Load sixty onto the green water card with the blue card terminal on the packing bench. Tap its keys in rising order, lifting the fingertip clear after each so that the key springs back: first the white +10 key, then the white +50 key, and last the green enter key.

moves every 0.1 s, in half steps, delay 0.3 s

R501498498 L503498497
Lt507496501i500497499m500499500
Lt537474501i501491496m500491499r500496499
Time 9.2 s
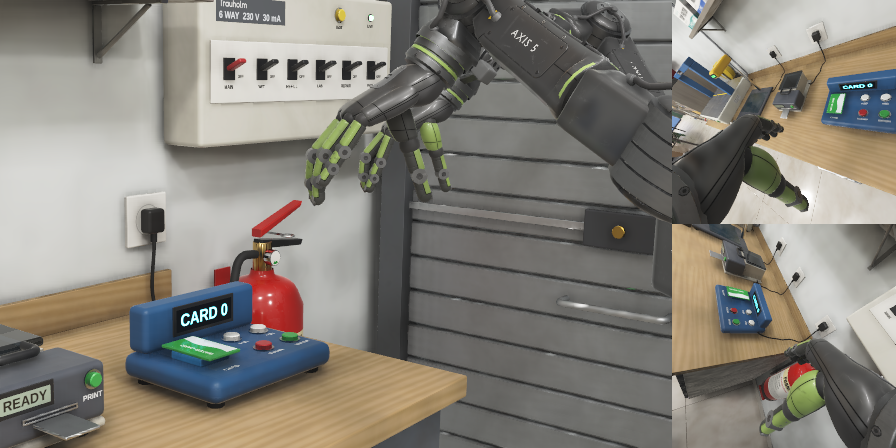C510 R530547606500600500401500487096t515488623i521606624m504606625r487607622l472604602e611489659 L510537506501600500599499514096t515512623i521394624m504394625r487393622l472396602e573521450

R504496499 L502498500t558443487i503475486m500478495r499487495l497496497
Lt551418467i505469479m500461482r497472485l494491493
Lt512411453i505470475m500464479r495469480l490484486
Lt487437463i503485485m500480487l491484485
Lt479466480i501496496m500493493r498491492l494492492
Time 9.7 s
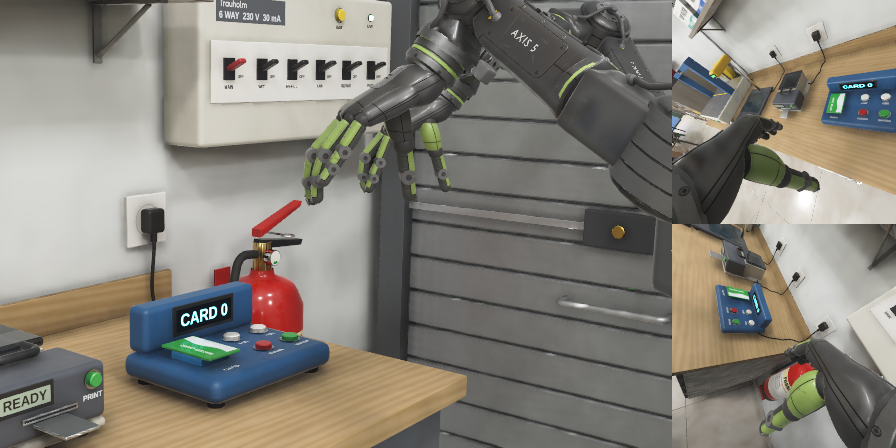C510 R530547606500600500401500487096t515488623i521606624m504606625r487607622l472604602e611489659 L510538506501600500599499514090t551490624i522386621m504384624r487388620l471395602e573521450

Lt487489495i501498498m501501501l497497497
Lt496503506i501507506m501530517r501513510l499501500
Lt491511513i502519515m501585512r503557521l502525513
Lt484517516i502528519m501605470r506597494l511567505
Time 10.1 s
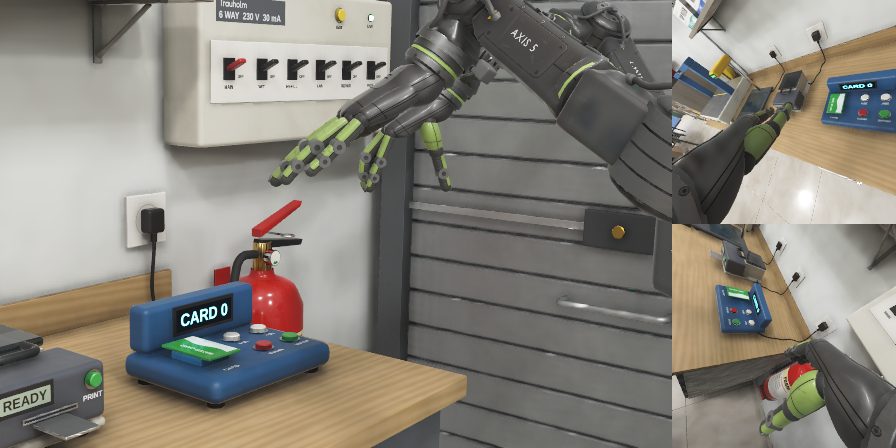C510 R530547606500600500401500487096t515488623i521606624m504606625r487607622l472604602e611489659 L510538506501600500599499514031t564402577i526360601m504350606r483358601l462381591e573521450

Lt476517512i502520513m501576442r507589454l516578472
Lt482512505i500513507r503548439l512553453
Lt489506502i500506502l507517461
Lm500499493l503500484
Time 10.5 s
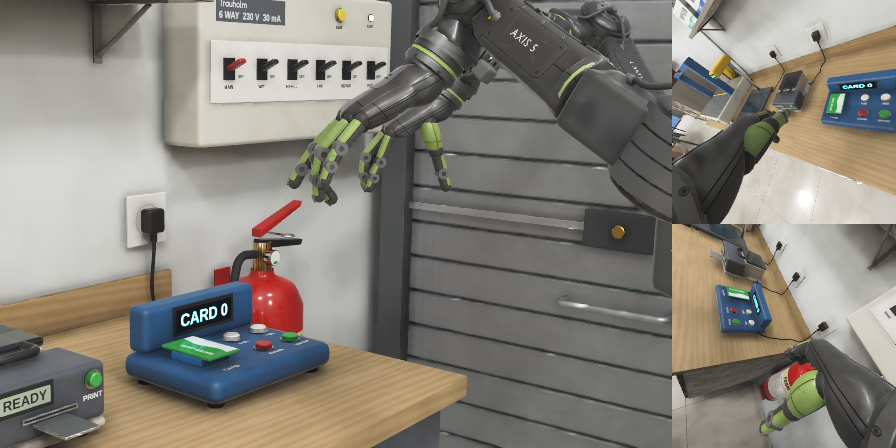C510 R530547606500600500401500487096t515488623i521606624m504606625r487607622l472604602e611489659 L510538506501600500599499514000t551409589i528377615m505432617r487415621l466411606e573521450

Lt500502500i500501500r500499496l501499494
L496506509500506500500l501500498
L484518527500514500500t500502500l500500498
L470532545500524502500l500500498
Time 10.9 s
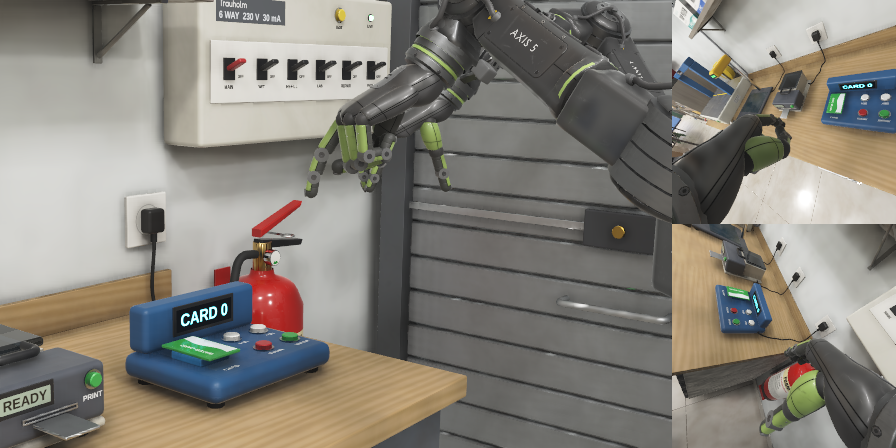C510 R530547606500600500401500487096t515488623i521606624m504606625r487607622l472604602e611489659 L510538506501600500599499514000t532420595i529390621m506460566r490463560l478464559e573521450

L459544558500532502500
L454554563500536500500l500499499
L454558563500536500500
L453562561502536501500
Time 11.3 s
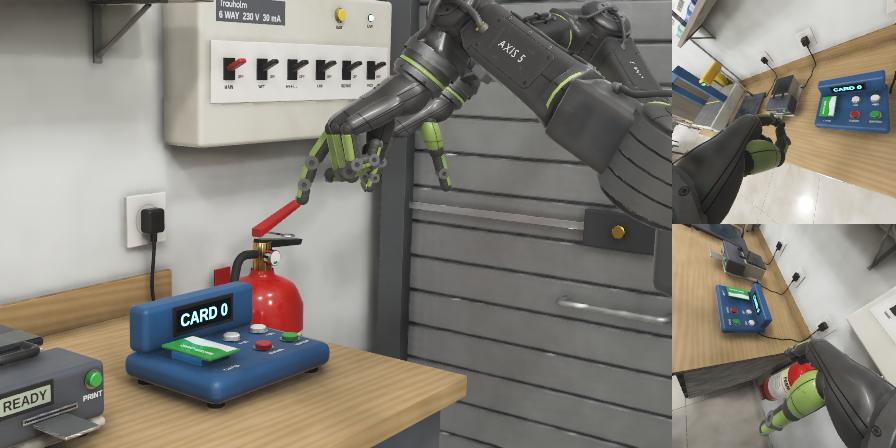C510 R530547606500600500401500487096t515488623i521606624m504606625r487607622l472604602e611489659 L507541512501600499600499504000t533422595i529390621m506460564r490462559l478463556e570524453

R503498497 L453564559503536503500
L454570557503536503500
L453574553500536502500
L461566543500530502500e489528546
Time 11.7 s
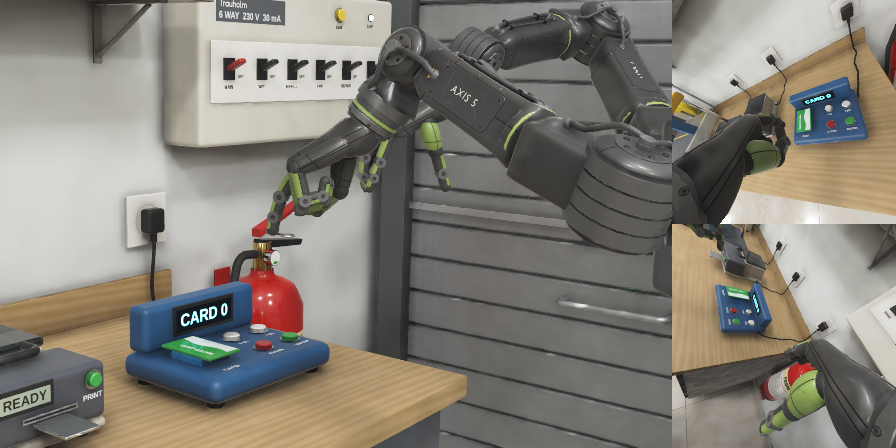C510 R530547606500600500401500487096t515488623i521606624m504606625r487607622l472604602e611489659 L496554525501600499597499478000t532422595i529390621m506460564r490462559l478463555e565531463

L471552532500522502500
L485528516500514502500
L497510505
hold
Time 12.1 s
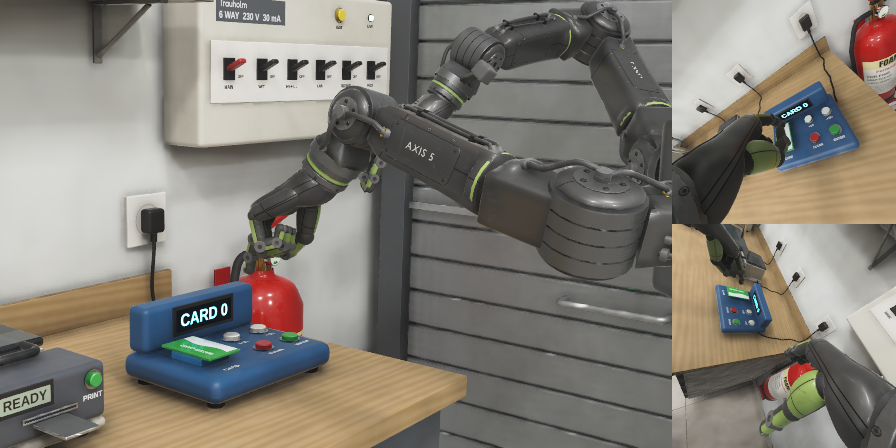C510 R530547606500600500401500487096t515488623i521606624m504606625r487607622l472604602e611489659 L486570537501600500589499454000t532422595i529390621m506460564r490462559l478463555e562539474

hold
hold
hold
L501496498
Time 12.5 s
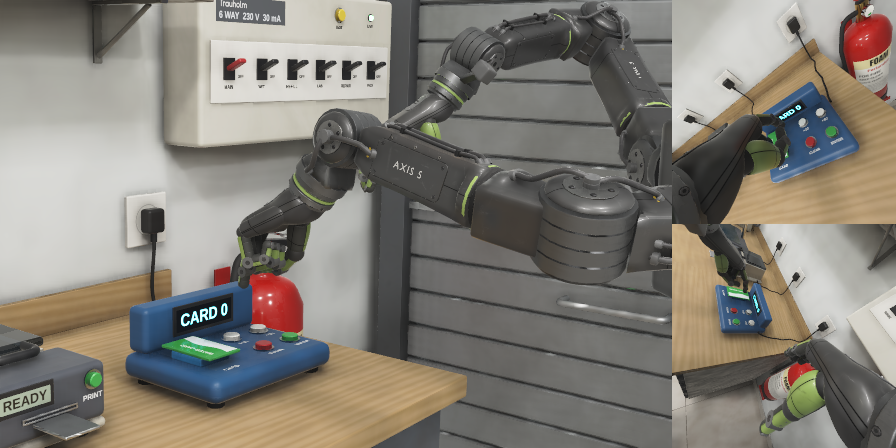C510 R530547606500600500401500487096t515488623i521606624m504606625r487607622l472604602e611489659 L484574539500600500585500448000t532422595i529390621m506460564r490462559l478463555e561541477

L503494497
hold
hold
hold
L493514520
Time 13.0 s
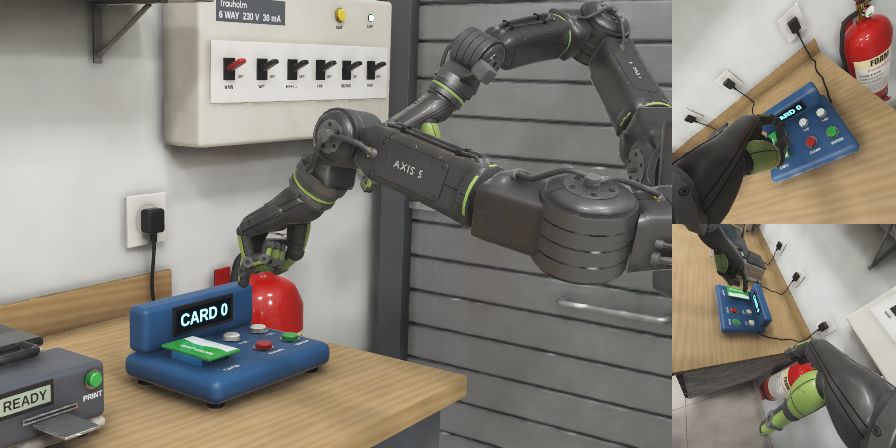C510 R530547606500600500401500487096t515488623i521606624m504606625r487607622l472604602e611489659 L484574539500600500586500448000t532422595i529390621m506460564r490462559l478463555e561541476

L481532542
L481554548
L484568537e500516543
L493562520e498506525
L499542502502500501500e499502504
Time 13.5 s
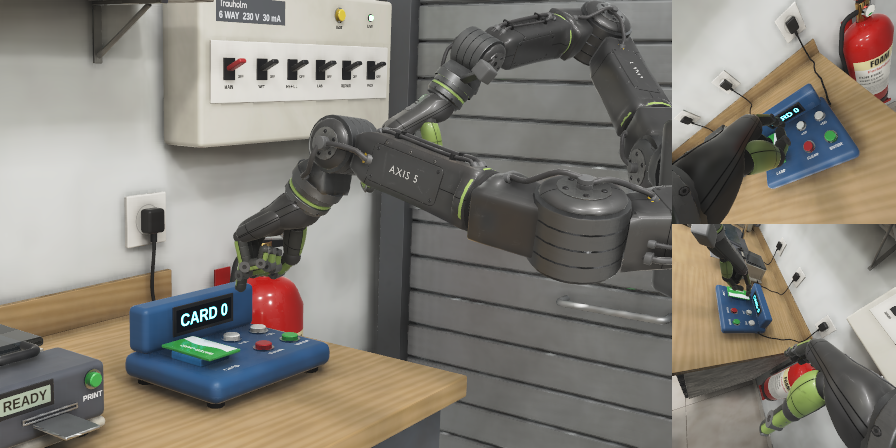C510 R530547606500600500401500487096t515488623i521606624m504606625r487607622l472604602e611489659 L482577544500600500586500448000t532422595i529390621m506460564r490462559l478463555e560542482

L501530496
L503524497
L504516499
hold
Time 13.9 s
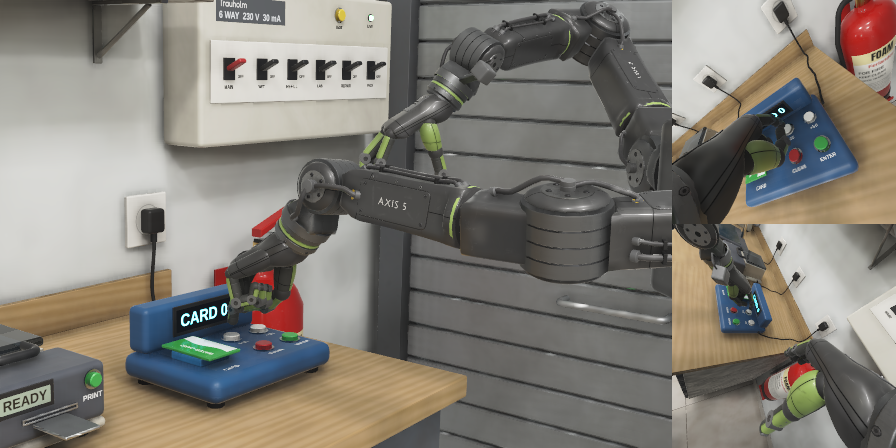C510 R530547606501600500401500487096t515488623i521606624m504606625r487607622l472604602e611489659 L480590549500600500585500448000t532422595i529390621m506460564r490462559l478463555e560544488

hold
hold
L501478498
L504456501e495466505
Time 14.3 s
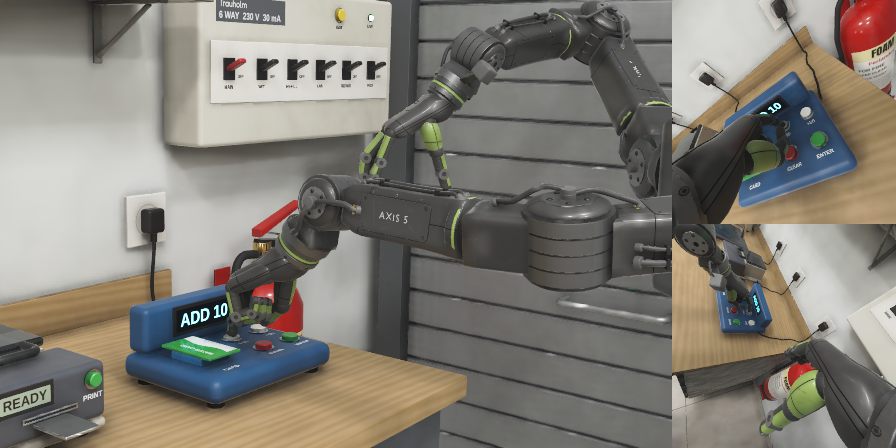C510 R530547606500600500401500487096t515488623i521606624m504606625r487607622l472604602e611488659 L480593549500600501585501448000t532422595i529390621m506460564r490462559l478463555e560546487

L516450515e498458500
L530460530
L539482542
L540508546
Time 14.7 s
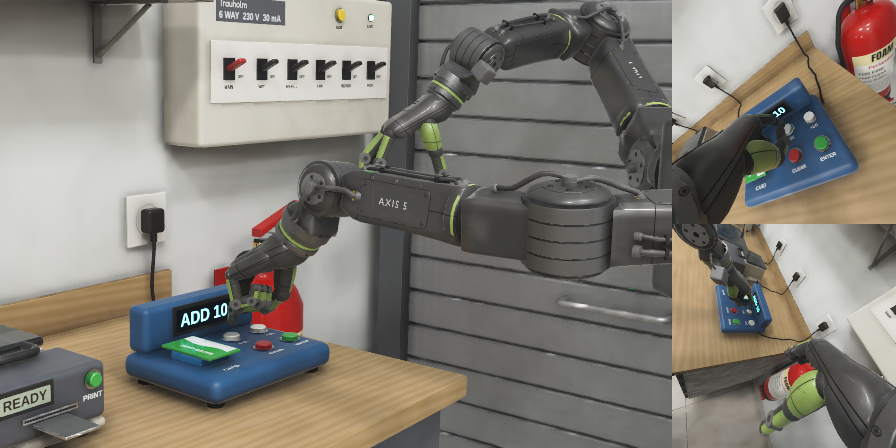C510 R529547606501600500401500487096t515488623i521606624m504606625r487607622l472604602e611489659 L480588550500600500585500448000t532422595i529390621m506460564r490462559l478463555e560543487

L529526532500500498500
L513534511
L504536499
L501532498
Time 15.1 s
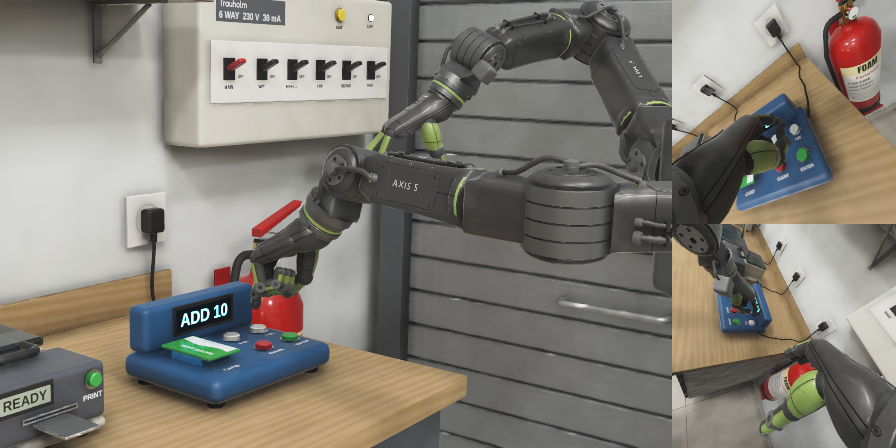C510 R530547606500600500401500487096t515488623i521606624m504606625r487607622l472604602e611488659 L488586559500600500585501448000t532422595i529390621m506460564r490462559l478463555e560539487

L501518498
hold
hold
Li500502501
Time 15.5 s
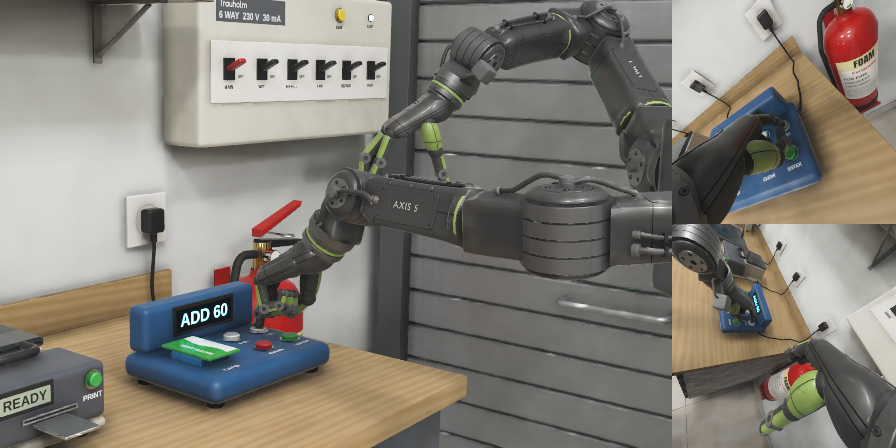C510 R530547606500600500401500487096t515488623i521606624m504606625r487607622l472604602e611488659 L488593559500600501585501448000t532422595i529390621m506460564r490462559l478463555e560543488

L501502498
L503480497
L507458496e500472498
L521450485e500468475
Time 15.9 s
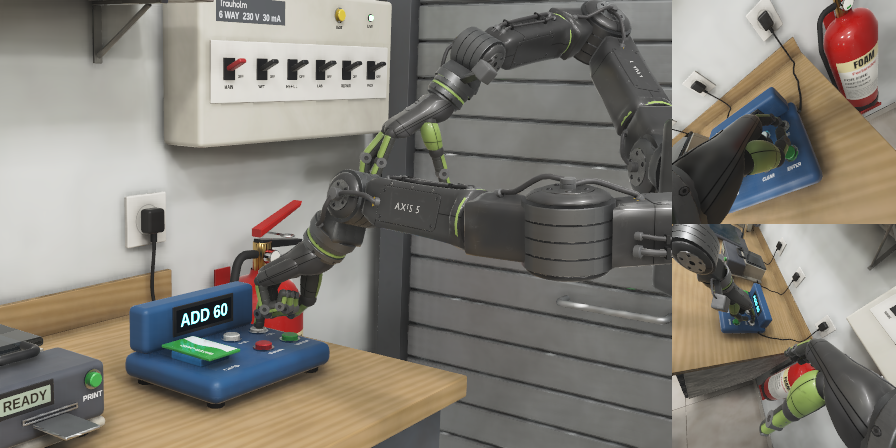C510 R530547606500600500401500487096t515488623i521606624m504606625r487607622l472604602e611488659 L488593559499600501585501448000t532422595i529389621m506460564r490462559l478463555e560544488

L538460470e502476450
L553482458i500499500e507490430
L557504455e511498429
L538526470
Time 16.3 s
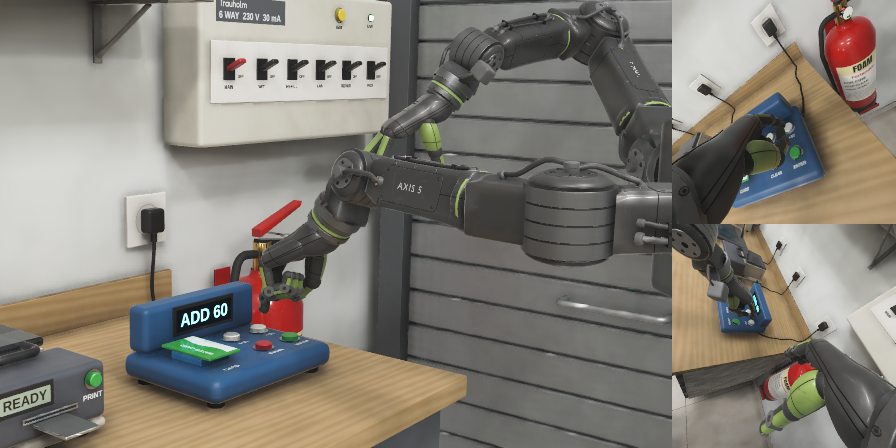C510 R529547606501600499401500487096t515488623i521606624m504606625r487607622l472604602e611488659 L491586557500600500585500448000t532422595i529391622m506460564r490462559l478463555e560539485

L517534487
L506538499
L502532500
L502520500
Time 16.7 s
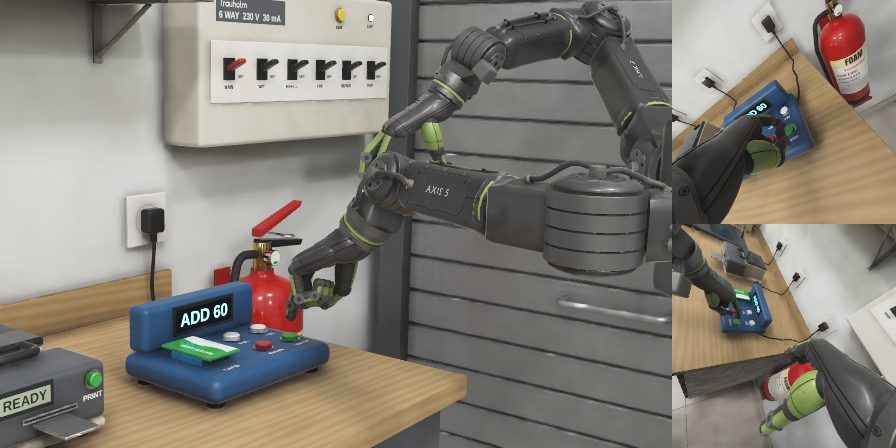C510 R530547606500600500401500487096t515488623i521606624m504606625r487607622l472604602e611488659 L499588550500600500586500448000t532422595i529390622m506460564r490462559l478463555e562539472

L503508497i500499499
hold
Li500501500
L501500498i500502501
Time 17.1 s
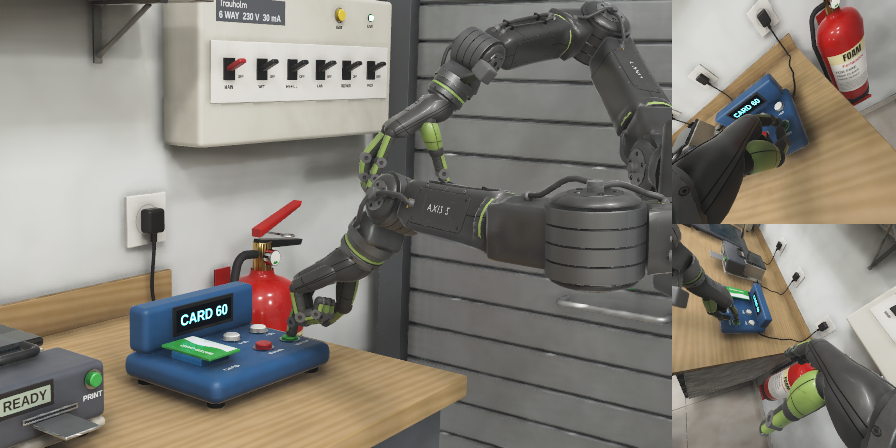C510 R530547606500600500401500487096t515488623i521606624m504606625r487607622l472604602e611489659 L500593550499600501585501448000t532422595i529389621m506460564r490462559l478463555e562542471

L501476498
L503448495i500502501
L507422488
L514414474e505454480
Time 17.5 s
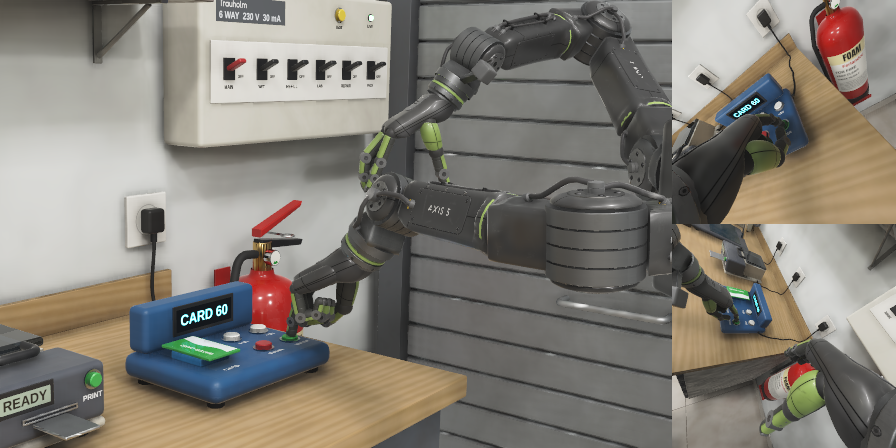C510 R530547606500600500401500487096t515488623i521606624m504606625r487607622l472604602e611489659 L500593550499600501585501448000t532422595i529389621m506460564r490462559l478463555e562542471

L520416456e513454462
L523430443e519460452
L523450443e519474454
L519464454e516488463
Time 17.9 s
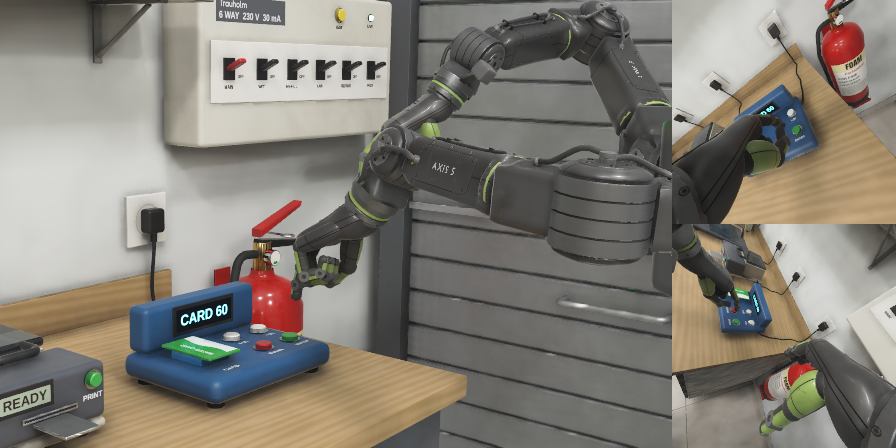C510 R530547606500600500401500487096t515488623i521606624m504606625r487607622l472604602e611488659 L501577547500600500586500448000t532422595i529390622m506460564r490462559l478463555e563535469

L510482475
hold
L502500500
hold
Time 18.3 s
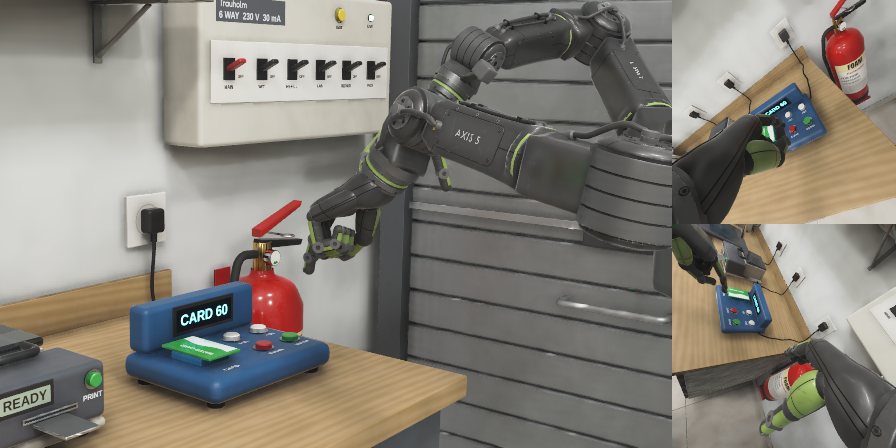C510 R530547606500600500401500487096t515488623i521606624m504606625r487607622l472604602e611489659 L505567536500600501586500448000t532422595i529391622m506460564r490462559l478463555e567529459

hold
hold
hold
hold
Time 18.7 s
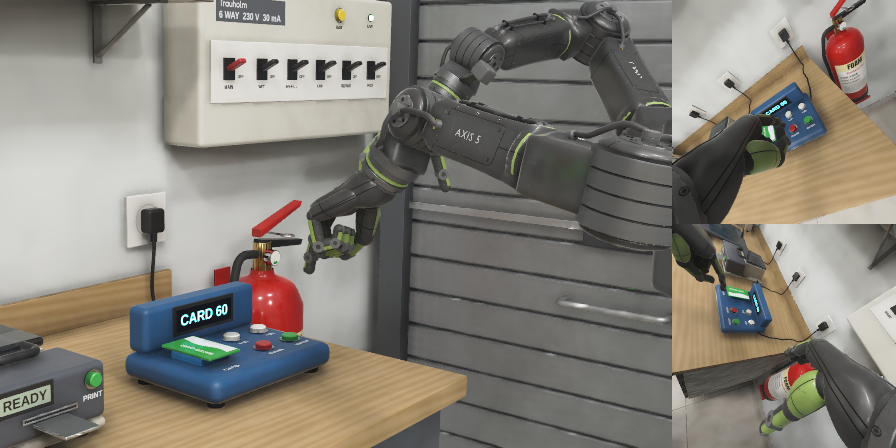C510 R530547606500600499401500487096t515488623i521606624m504606625r487607622l472604602e611489659 L505568536500600500585500448000t532422595i529391622m506460564r490462559l478463555e567529458

hold
hold
hold
hold
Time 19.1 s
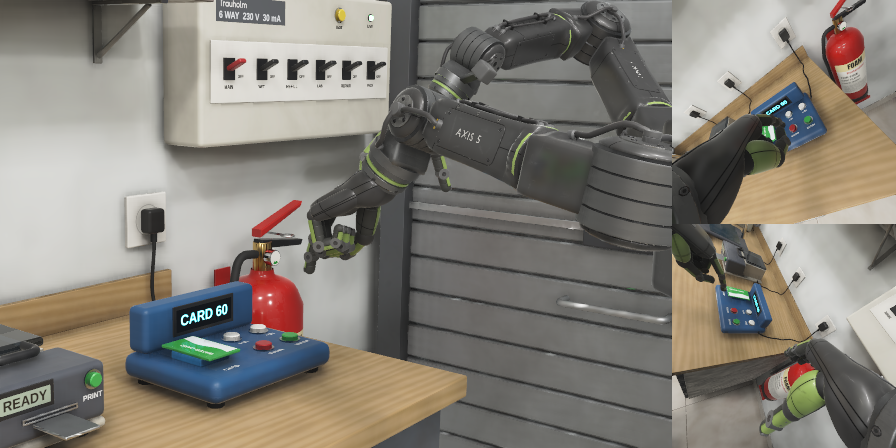C510 R530547606500600500401500487096t515488623i521606624m504606625r487607622l472604602e611489659 L505568536500600500585500448000t532422595i529391622m506460564r490462559l478463555e567529458

hold
hold
hold
hold
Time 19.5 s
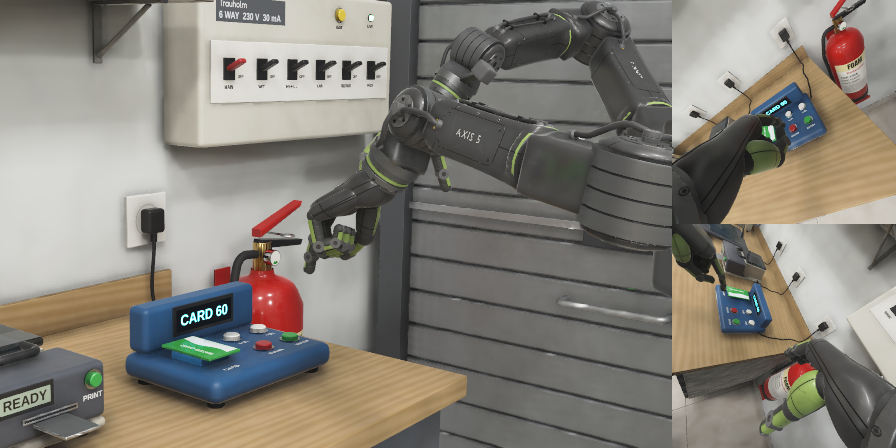C510 R530547606500600500401500487096t515488623i521606624m504606625r487607622l472604602e611489659 L505568536500600500585500448000t532422595i529391622m506460564r490462559l478463555e567529458

done
